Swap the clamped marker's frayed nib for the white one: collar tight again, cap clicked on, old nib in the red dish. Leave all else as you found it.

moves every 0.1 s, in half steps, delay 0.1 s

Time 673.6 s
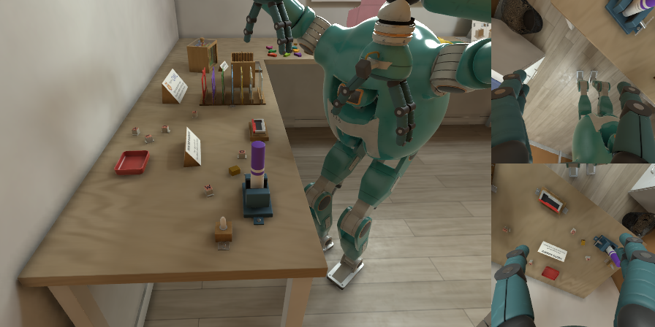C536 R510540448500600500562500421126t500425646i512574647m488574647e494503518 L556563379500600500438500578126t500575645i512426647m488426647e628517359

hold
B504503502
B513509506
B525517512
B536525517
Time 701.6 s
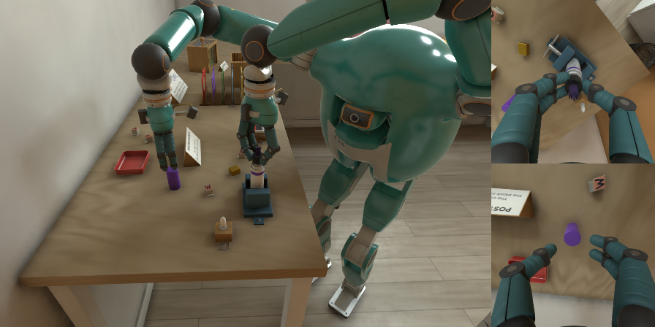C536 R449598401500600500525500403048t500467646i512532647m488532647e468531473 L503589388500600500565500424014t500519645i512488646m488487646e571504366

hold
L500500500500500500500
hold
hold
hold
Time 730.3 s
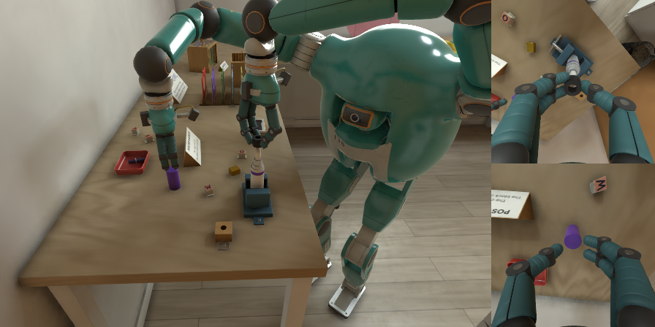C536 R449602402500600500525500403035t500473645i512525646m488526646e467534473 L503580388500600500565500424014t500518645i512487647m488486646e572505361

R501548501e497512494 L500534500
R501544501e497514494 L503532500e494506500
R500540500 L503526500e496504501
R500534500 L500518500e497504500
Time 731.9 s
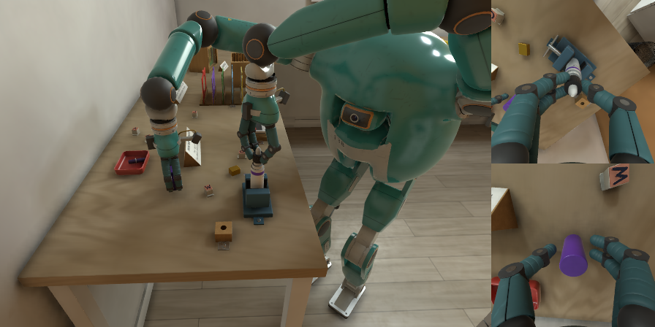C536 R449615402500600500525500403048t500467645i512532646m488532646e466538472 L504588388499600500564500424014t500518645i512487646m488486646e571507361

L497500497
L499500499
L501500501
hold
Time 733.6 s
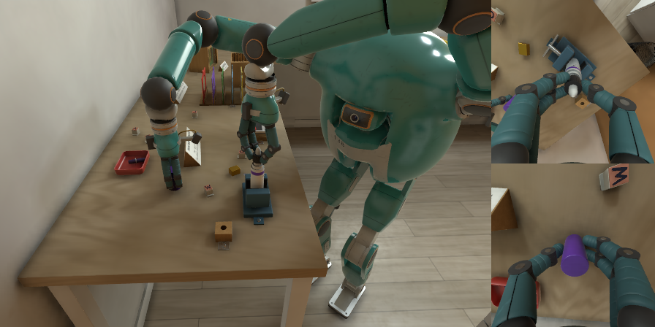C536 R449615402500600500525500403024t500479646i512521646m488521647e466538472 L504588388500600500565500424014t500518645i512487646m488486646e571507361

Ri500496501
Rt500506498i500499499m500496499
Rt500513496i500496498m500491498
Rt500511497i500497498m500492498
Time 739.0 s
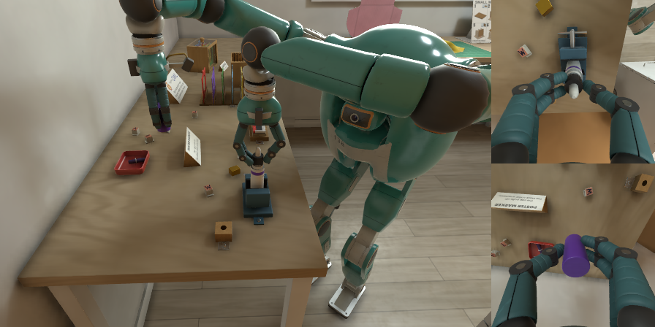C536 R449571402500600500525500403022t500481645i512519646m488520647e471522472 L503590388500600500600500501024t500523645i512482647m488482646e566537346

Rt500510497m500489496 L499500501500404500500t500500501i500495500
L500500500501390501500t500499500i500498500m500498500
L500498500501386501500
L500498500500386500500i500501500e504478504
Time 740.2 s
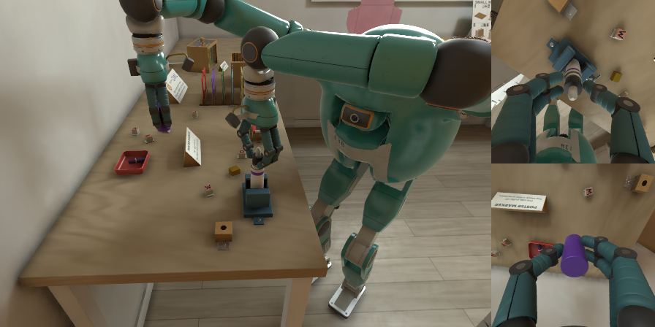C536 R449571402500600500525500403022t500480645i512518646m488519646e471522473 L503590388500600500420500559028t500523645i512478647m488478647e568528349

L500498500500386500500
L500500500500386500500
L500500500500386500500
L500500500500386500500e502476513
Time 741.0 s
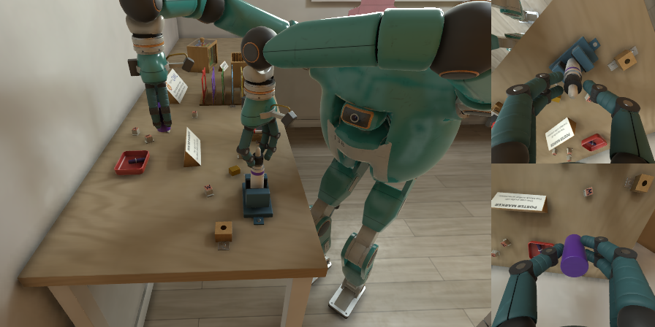C536 R449571402500600500525500403022t500480645i512518646m488519646e471522472 L503590388500600500453500412028t500523645i512478647m488478647e569519353

L501500501500386500500e504470518
L501500501500386500500
R500500500 L499498501500390500500
L499500501500406500500
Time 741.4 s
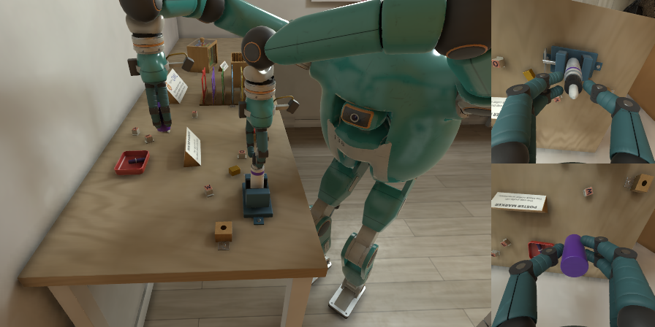C536 R449571402500600500525500403022t500480645i512518646m488519646e471522473 L503590388500600500535500406028t500523645i512478647m488478647e570513357

L500500500500428500500
L500500500500460500500
L500500500500486500500
hold
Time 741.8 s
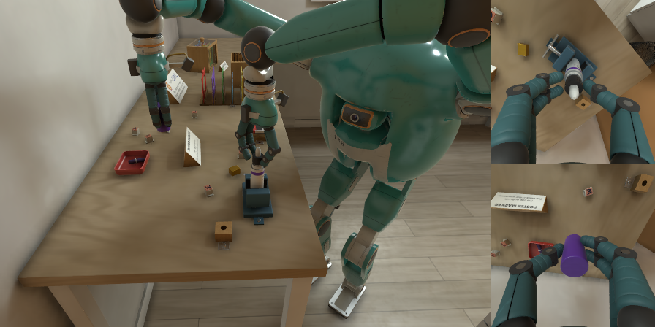C536 R449571402500600500525500403022t500480645i512518646m488519646e471522472 L503590388500600500565500424028t500523645i512478647m488478647e570511359

hold
Lt500495500i500505500m500505500
hold
Li500505500
Lt500501500i500505500m500505500
Li500505500m500505500
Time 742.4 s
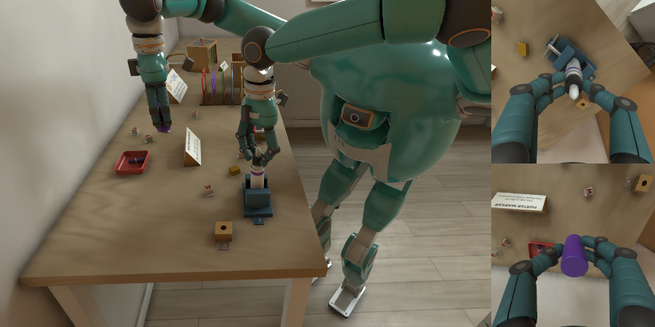C536 R450571402500600500525500403022t500480645i512518646m488519646e471522472 L503590388500600500565500424021t500520646i512483647m488483647e570511359

Li500505500m500505500
L500500500i500505500m500505500
Li500500499m500505500
Lt500496499i500503499m500502499
Lt500489496i500508497m500506497
Lt500486495i500510496m500508496
Lm500509496
L500500500500512500500i500510496m500509496
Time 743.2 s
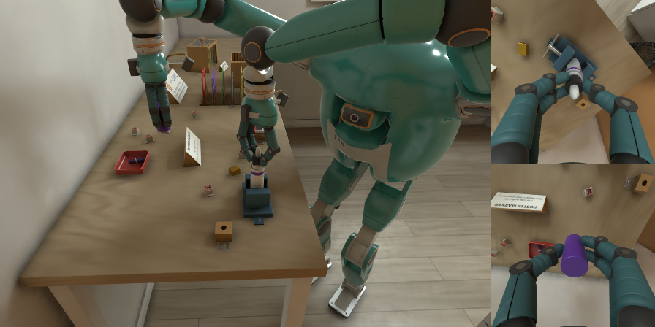C536 R449571402500600500525500403022t500480645i512518646m488519646e471522472 L503590388500600500565500424015t500520645i512487646m488488646e570511359

L500500500500532500500m500510496
L500498500500562500500
L500500497500590500500i500510496
L500500497500606500500t500487495
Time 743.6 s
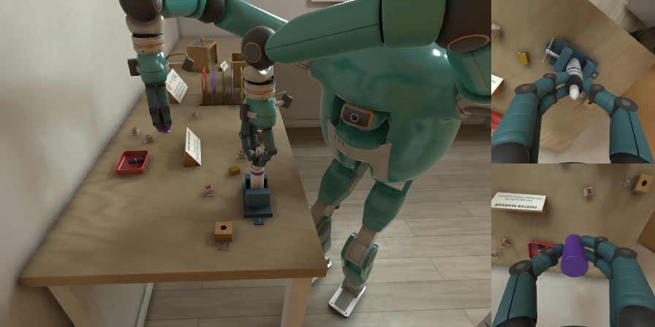C536 R449571402500600500525500403022t500480645i512518646m488519646e471522472 L503590388500600500535500406015t500520645i512487646m488488646e570514356

L499498499500612500500t500486495i500511496m500511496
L499498499500612500500t500485494i500513495m500512495
L499500499499612501500t500484494m500513495e498520487
L499500499499614501500
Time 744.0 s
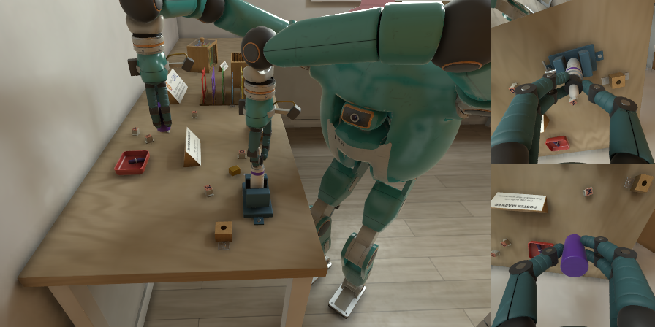C536 R450571402500600500525500403022t500480645i512518646m488519646e471522472 L504590388500600500454500411015t500519645i512487646m488488646e569519352

L499498499500612500500i500514494
L497498497500612500500
L499498499500614500500e499514493
L499498499500614500500
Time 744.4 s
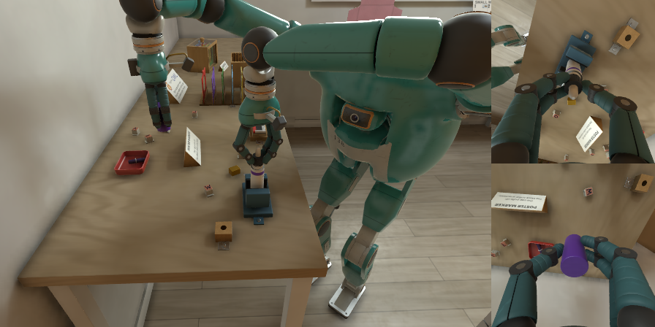C536 R449571402500600500525500403022t500480645i512518646m488519646e471522472 L504590388500600500403500476014t500518645i512487646m488487647e568524350

L499500499500612500500
L499498499499612501500
L499498499499612501500m500515494
L499498499500614500500
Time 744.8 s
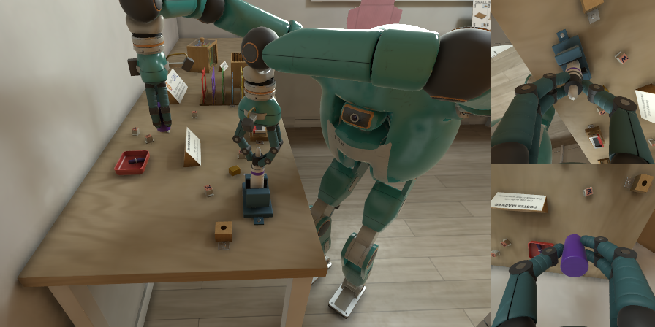C536 R449571402500600500525500403022t500480645i512518646m488519646e471522472 L504590388500600500417500556014t500519645i512488646m488487647e568528348

L499498499500614500500
L499498499500612500500e497512497
L499498499500612500500
L499498499500614500500
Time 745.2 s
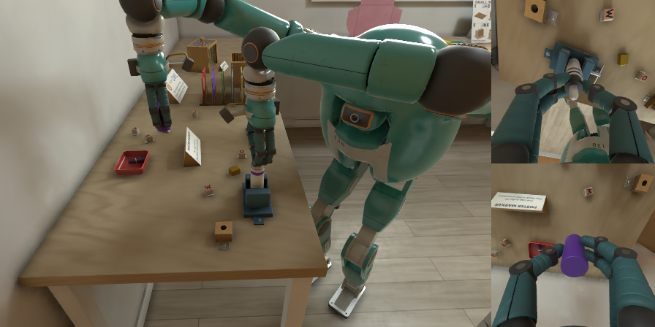C536 R449571402500600500525500403022t500480645i512518646m488519646e471522472 L503590388500600500488500599014t500519645i512488646m488488646e567532347

L499498499500614500500i500512495m500513494
L499498499500612500500
L500498500500612500500e499508499
L500498500500612500500
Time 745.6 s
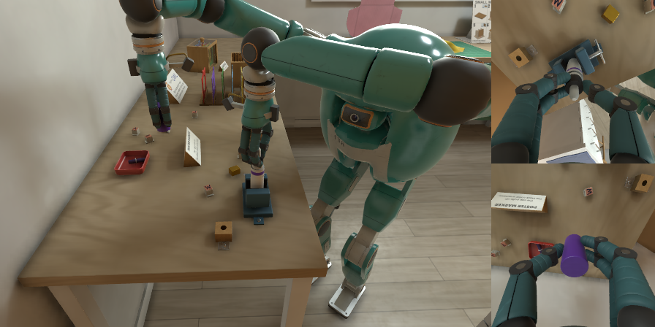C536 R449571402500600500525500403022t500480645i512518646m488519646e471522472 L503590388500600500566500575014t500520645i512488646m488489646e566536346

L501498499500614500500
L500498497500604500500
L500498497499584499500
L500498497497556500500
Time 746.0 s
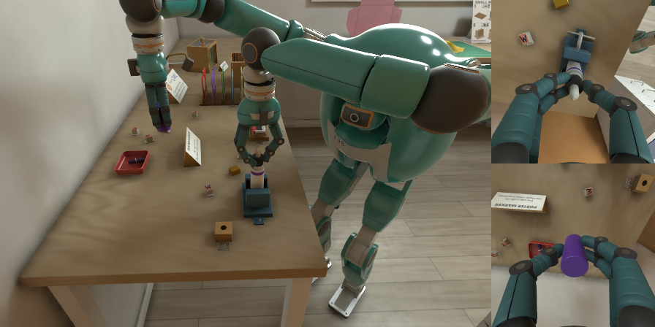C536 R449571402500600500525500403022t500480645i512518646m488519646e471522472 L503590388500600501600500505014t500520645i512488646m488489646e566538346

L500498497499526501500
L501498496500506500500
hold
hold
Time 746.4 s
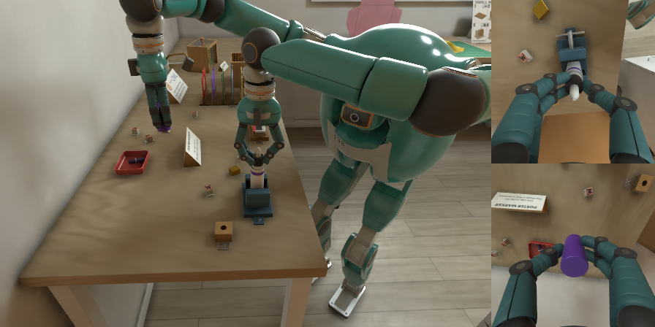C536 R449571402500600500525500403022t500480645i512518646m488519646e471522472 L503590388500600500599500487014t500520645i512488646m488488646e566539346

L500500500500500500500
hold
hold
hold
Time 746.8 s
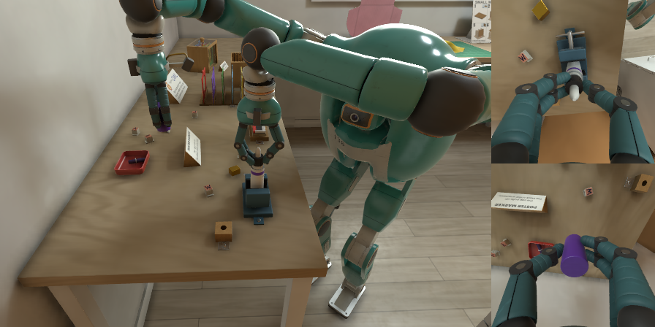C536 R449571402500600500525500403022t500480645i512518646m488519646e471522472 L503590388500600500599500487014t500520645i512488646m488488646e566539346

L500500500500500500500
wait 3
L500498497500498500500t500488496i500508497m500509496
L501498496500496500500t500497499i500502499m500503499
L501498496500494500500t500501500i500499500m500499500
L500498497500490500500t500502500i500498500m500498500
L500498497500484500500t500503500i500497500m500497500
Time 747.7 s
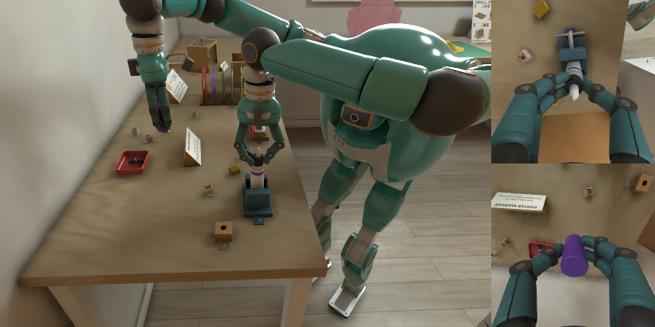C536 R449571402500600500525500403022t500480645i512518646m488519646e471522472 L503590388500600500600500490018t500521646i512486647m488487647e566538346

L500500497500470500500t500504500i500496500m500495500
L500500500500436500500t500504500i500492500m500492500
L500500503500404500500t500501500i500494500
L501500501500390500500t500498500
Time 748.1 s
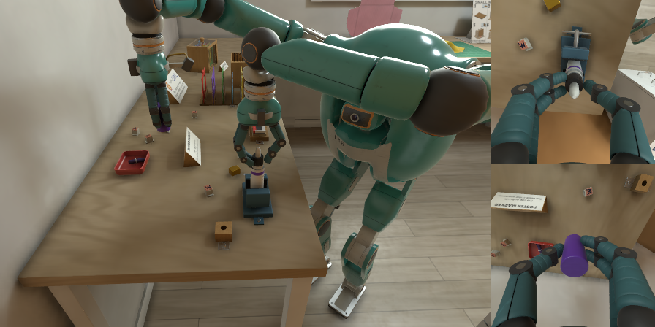C536 R449571402500600500525500403022t500480645i512518646m488519646e471522472 L503590388500600500597500526027t500525646i512480647m488481647e566537346

L500500500500386500500t500498500
L500500500500386500500
L500500500500386500500e501484504
L500500500500386500500
